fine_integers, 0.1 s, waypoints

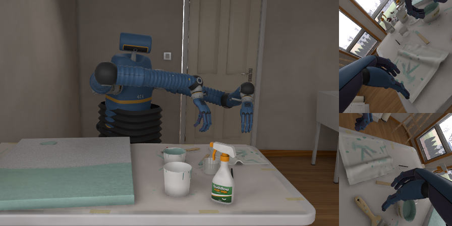R 692 -77 149, -21 -5 -98, 96 -18 -19, 53, tips 15 7 144, 23 75 142, 6 76 142, -10 78 137. L 815 165 121, 0 0 -100, -61 79 0, 56, tips 15 -5 144, 23 -75 142, 6 -76 142, -10 -78 137. Camera 1716 -1379 567, -68 71 -21, 72 69 2
69196,-7695,14948,-23311,-19463,2956,5296,1531,710,14391,2311,7452,14173,584,7560,14160,-1038,7770,13744,81533,16538,12086,10075,-29725,56,5555,1511,-510,14378,2311,-7528,14224,584,-7601,14207,-1031,-7772,13743

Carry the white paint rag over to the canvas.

70644,-2877,12751,-23676,-19779,1593,5350,1528,528,14340,2292,7659,14224,586,7639,14214,-1041,7752,13740,82754,17047,10997,8106,-30308,64,5605,1511,-610,14378,2291,-7666,14220,584,-7701,14207,-1034,-7754,13739
